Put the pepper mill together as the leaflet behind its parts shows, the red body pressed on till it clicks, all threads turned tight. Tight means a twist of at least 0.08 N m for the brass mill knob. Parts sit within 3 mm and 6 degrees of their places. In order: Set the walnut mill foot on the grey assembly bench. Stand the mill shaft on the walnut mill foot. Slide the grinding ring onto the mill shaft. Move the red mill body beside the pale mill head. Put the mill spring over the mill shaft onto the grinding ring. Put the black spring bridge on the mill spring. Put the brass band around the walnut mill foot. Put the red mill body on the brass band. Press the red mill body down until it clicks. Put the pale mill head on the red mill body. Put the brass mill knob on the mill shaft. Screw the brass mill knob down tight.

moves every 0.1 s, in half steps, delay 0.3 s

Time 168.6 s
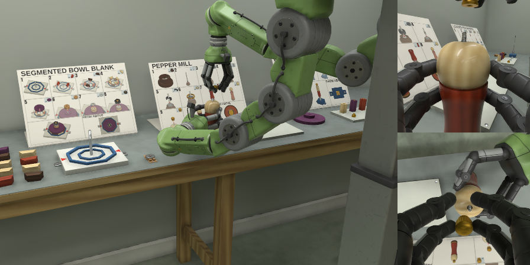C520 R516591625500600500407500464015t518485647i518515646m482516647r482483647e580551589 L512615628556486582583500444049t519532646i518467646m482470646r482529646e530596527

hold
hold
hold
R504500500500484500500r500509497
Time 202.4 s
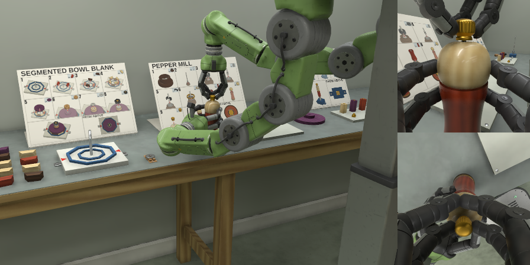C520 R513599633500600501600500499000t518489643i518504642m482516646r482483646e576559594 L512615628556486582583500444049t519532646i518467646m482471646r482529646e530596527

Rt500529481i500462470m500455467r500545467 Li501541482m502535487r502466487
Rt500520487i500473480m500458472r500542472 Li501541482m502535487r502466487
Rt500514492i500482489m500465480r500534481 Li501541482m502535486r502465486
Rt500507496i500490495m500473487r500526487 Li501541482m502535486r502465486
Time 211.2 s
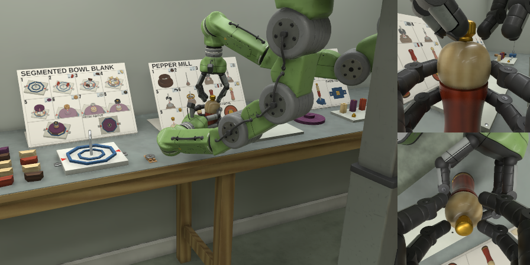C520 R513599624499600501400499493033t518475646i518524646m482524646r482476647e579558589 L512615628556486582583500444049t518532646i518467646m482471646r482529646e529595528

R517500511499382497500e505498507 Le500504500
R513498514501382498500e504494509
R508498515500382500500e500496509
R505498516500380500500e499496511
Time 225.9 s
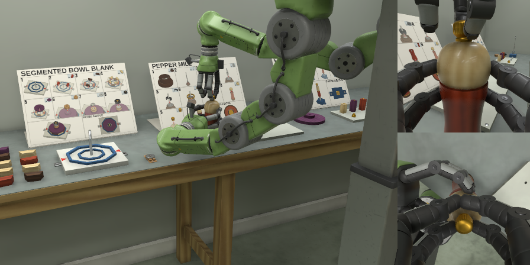C520 R509599630500600500536499593000t518491641i518504640m482515646r482485645e575548592 L512615628555486582583500444049t518532646i518467646m482471646r482529646e530595527

Rt500518492i500477488m500469484r500530484
Rt500531482i500459471m500455468r500545468
Rt500525484i500466474m500454466r500546466
Rt500516490i500478485m500460473r500540474
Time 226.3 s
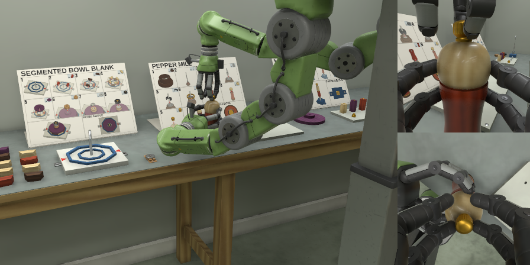C520 R509599630500600500536499593002t518489642i518507641m482516646r482485645e575548592 L512615628555486582583500444049t518532646i518467646m482471646r482529646e530595527

Rt500510495i500486492m500467481r500532482
Rt500503498i500495497m500475488r500524488
Rt500497501i500503502m500484494r500515494
R502498501499504502500t500490503i500512505m500494498r500506498
R503498504499524502500t500488504i500516506m500498499r500502499e500500504
R506498505500544500500t500498501i500504502m500489496r500511496
R507498508500556500500t500518492i500477487m500469483r500530484
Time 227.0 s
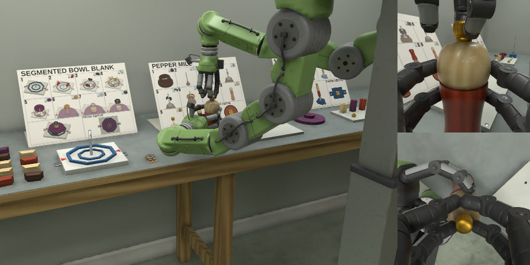C520 R509599630500600500536500593000t518490641i518505640m482516646r482485645e575548592 L512615628555486582583500444049t518532646i518467646m482471646r482529646e530595527

R507498508500556500500t500525488i500467480m500462477r500538477
R504498505500536500500t500512495i500483490m500472485r500528485
Rt500493503i500507504m500492497r500508497
R504498502502504501500t500482506i500522508m500507501r500493501
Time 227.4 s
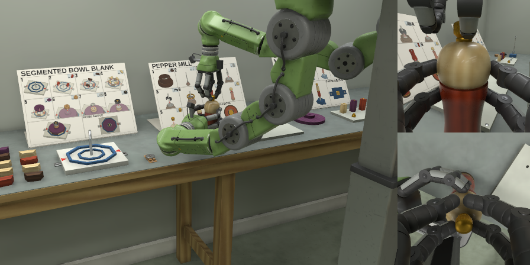C520 R510599631500600500566500575000t518492640i518503639m482515645r482485645e576546593 L512615628555486582583500444049t518532646i518467646m482471646r482529646e530595528

Rt500482505i500523507m500509501r500491501
Rm500509501r500491501
Rt500497501m500505501r500495501
Ri500502500m500501500r500499500
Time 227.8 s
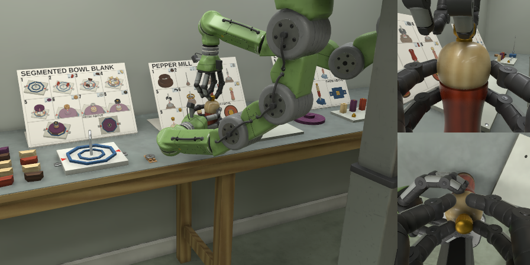C520 R510599632500600500571500571019t518480645i518515644m482518646r482482646e576545593 L512615628556486582583500444049t518532646i518467646m482471646r482529646e530595528

Rt500501500
Ri500499500
Rt500501500
R503498499500496500500
R500498496500476500500
R497498494500456500500t500501500i500499500e493512501 Le499498502
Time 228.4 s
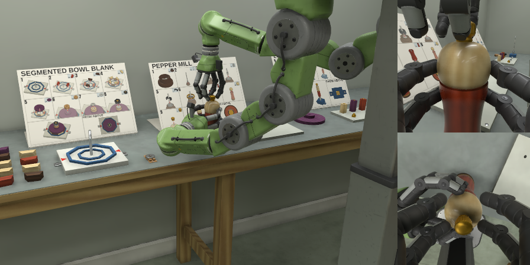C520 R510599632500600501571500571035t518475646i518525646m482524646r482476646e576546593 L512615628556486582583500444049t518532646i518467646m482471646r482529646e530595527

R497498492500444500500
R497498492500446500500t500502500i500498500m500498500r500502500
R501500494500464500500t500508500i500493500m500492500r500508500
Rt500506500i500495500m500495500r500505500
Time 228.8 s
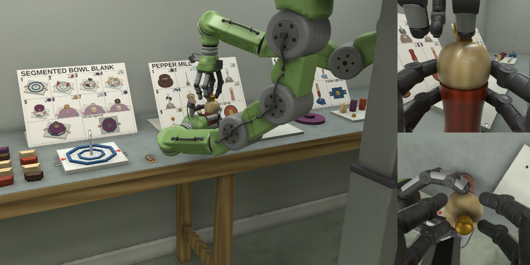C520 R509599631500600501550500586033t518476646i518525646m482524646r482476646e575547592 L512615628556486582583500444049t518532646i518467646m482471646r482529646e530595527

Rt500510497i500486496m500486496r500514496
Rt500502500i500499500m500498500r500501500
Rt500503501i500498501m500501501r500498501
Ri500499502
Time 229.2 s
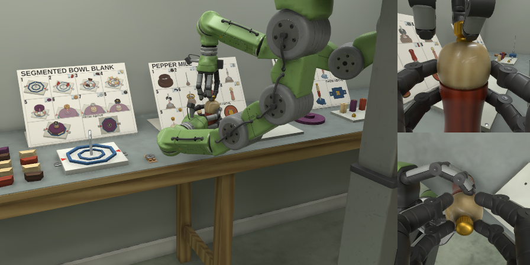C520 R508599630500600501536499593017t518484646i518517645m482517646r482483646e575548592 L512615628556486582583500444049t518532646i518467646m482471646r482529646e530595527

R503498499t500504498i500494498m500492497r500508497
Rt500518491i500475487m500471486r500528487
Rt500526485i500464477m500459475r500541476
Rt500518490i500474484m500463479r500537479
Rt500511494i500483491m500470485r500529486
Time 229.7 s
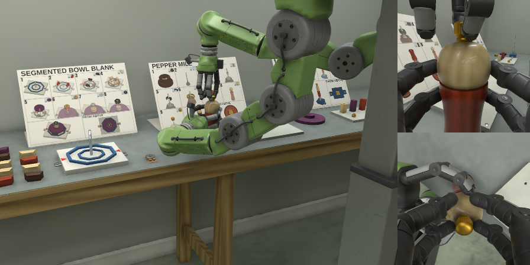C520 R508599630500600501536499593006t518489645i518511645m482517646r482483646e575548592 L512615628556486582583500444049t518532646i518467646m482471646r482529646e530595527

R503498499500504500500t500504498i500493497m500479492r500520492
R505498503500522500500t500497501i500503502m500489497r500510497
R506498505499544502500t500493502i500509503m500495499r500504499
R508498506499556502500i500508503r500505499
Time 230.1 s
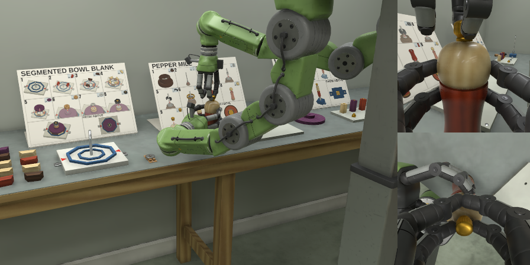C520 R508599630500600501536499593000t518494643i518504642m482516646r482485646e575548592 L512615628556486582583500444049t518532646i518467646m482471646r482529646e530595527

R508500506500554500500t500497501
R507500504500536500500t500497501i500505501m500497498r500502499
Rt500492501i500509501m500502499r500497499
Rt500489501i500511501m500506500r500493500
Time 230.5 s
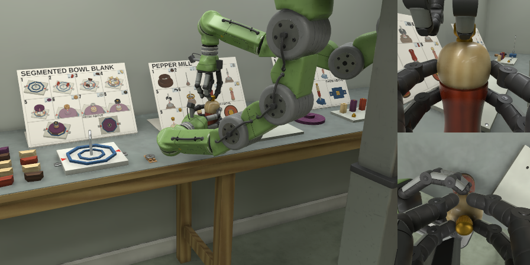C520 R509599631499600500563500578008t518487645i518512645m482517647r482483647e576546593 L512615628556486582583500444049t518532646i518467646m482471646r482529646e530595527

R503498499500500500500t500491501i500509501m500507500r500493500
Rm500505500
Rt500499500i500501500m500502500r500498500
hold
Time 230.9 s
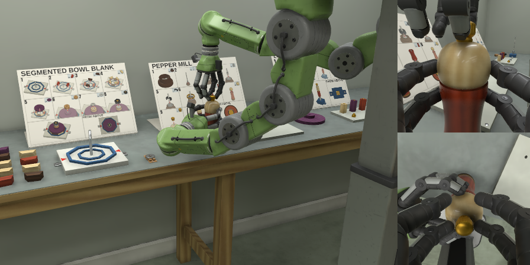C520 R509599632500600500571500571030t518477646i518523646m482522647r482478646e576545593 L512615628556486582583500444049t518532646i518467646m482471646r482529646e530595527

hold
L505502498
L505498498t500479494i500533488m500527491r500473491
Lt500493499i500512498m500510498r500490498
Lt500501500i500499500m500500501r500501500
Lt500501500i500499500m500499500r500501500
Lt500501500i500499500m500499500r500501500
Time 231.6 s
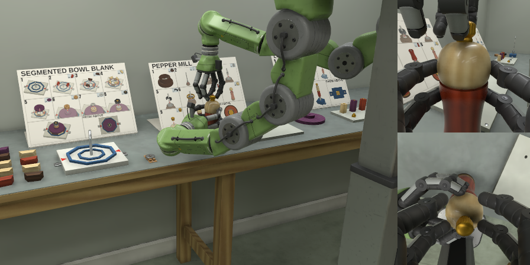C520 R509599632500600500571500571032t518476646i518524646m482524646r482476646e576545593 L512615628556486582583500444049t518532646i518467646m482471646r482529646e530595527

Lt500502500i500499500m500499499r500502500
Lt500505500i500495500m500494500r500507500
Lt500509500i500489500m500487500r500512500
Lt500507500i500491500m500489500
Li500496500m500494500
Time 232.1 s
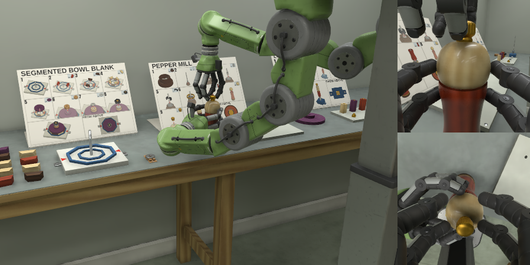C520 R509599632500600500571500571032t518476646i518524646m482524646r482476646e576545593 L512615628556486582583500444056t518536646i518464646m482467646r482532646e530595527

hold
hold
hold
hold
hold
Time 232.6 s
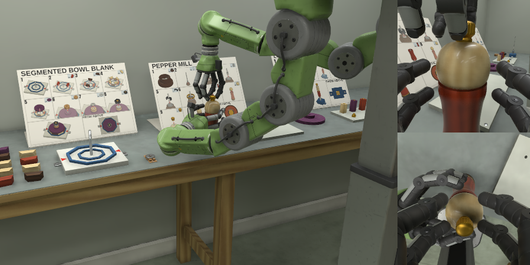C520 R509599632500600500571500571032t518476646i518524646m482524646r482476646e576545593 L513615628556486582583500444072t518544646i518455646m482456646r482543646e530595527

hold
L504498500
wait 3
R505478498e497490501 L489498478
R507456499e498480504 L474498455e493504483
R517444502e504476505 L459498436e490506477
R535450507 L453500426
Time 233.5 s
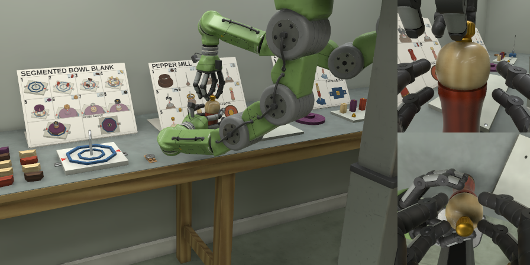C520 R509599632500600500571500571032t518476646i518524646m482524646r482476646e576545593 L513615628556486582583500444072t518544646i518455646m482456646r482543646e530595527

R557456516 L447498416
R578466523 L446498413
R591472525 L455498427
R596472527 L467498447
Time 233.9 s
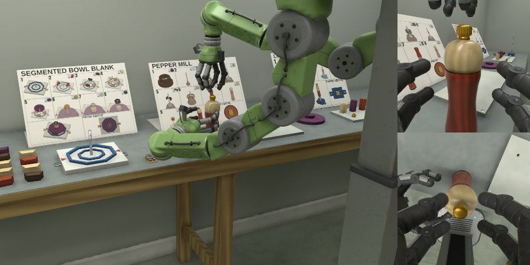C520 R512590632499600501571500571032t518476646i518524646m482524646r482476646e578542593 L505615617555486582583500444073t518544646i518455646m482456646r482543646e529596522

R596470527 L483498468
R591472525e551492502
R577476522e537500506 Le496498503
R559482517e527500505
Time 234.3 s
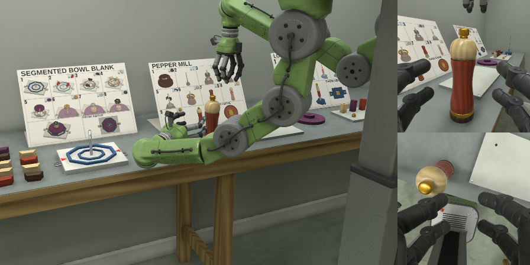C520 R529583637499600501571500571032t518476646i518524646m482524646r482476646e590541592 L495615602555486582583500444073t518544646i518455646m482456646r482543646e525596518

R534490509e512498504
Re503498504
hold
hold
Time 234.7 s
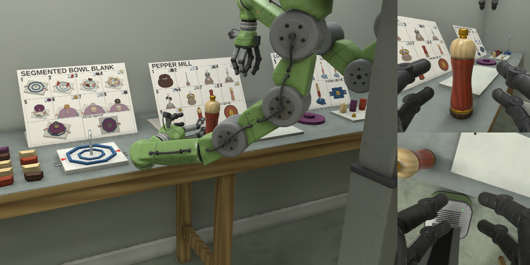C520 R544578642499600501571500571032t518476646i518524646m482524646r482476646e599541592 L494615600556486582583500444073t518544646i518455646m482456646r482543646e524595517

R503498499
hold
hold
hold
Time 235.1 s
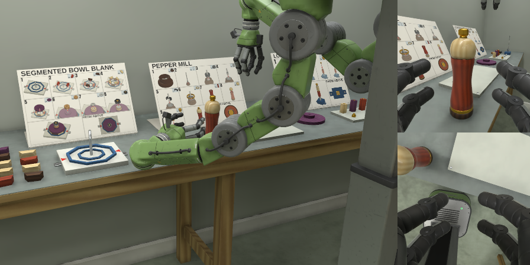C520 R545578642500600500571500571032t518476646i518524646m482524646r482476646e599541593 L494615600556486582583500444073t518544646i518455646m482456646r482543646e524595517

hold
hold
hold
hold
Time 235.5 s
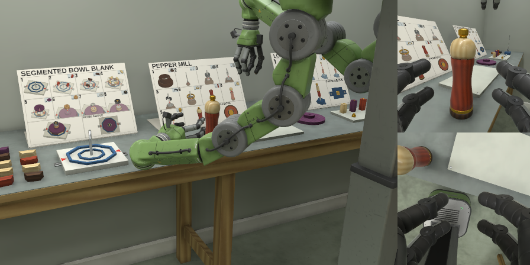C520 R545578642500600500571500571032t518476646i518524646m482524646r482476646e599541593 L494615600556486582583500444073t518544646i518455646m482456646r482543646e524595517

hold
hold
hold
hold
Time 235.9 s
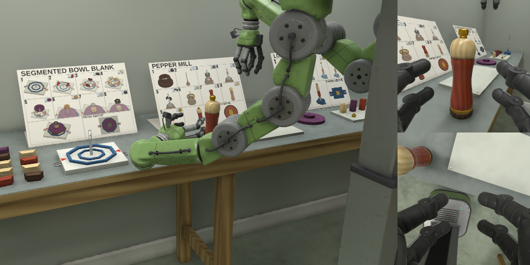C520 R545578642500600500571500571032t518476646i518524646m482524646r482476646e599541593 L494615600556486582583500444073t518544646i518455646m482456646r482543646e524595517

done
